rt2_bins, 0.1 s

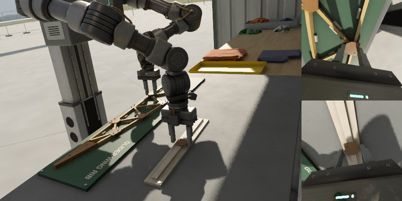R 586 -174 29, 0 0 -100, 100 8 0, 51. L 222 182 42, 0 0 -100, -100 -8 0, 38. Base. Camera 997 -865 498, -56 75 -36, 82 55 -13

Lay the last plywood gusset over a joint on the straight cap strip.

0 128 128 128 128 128 128 137 128 128 127 128 128 128 190 128 128 128
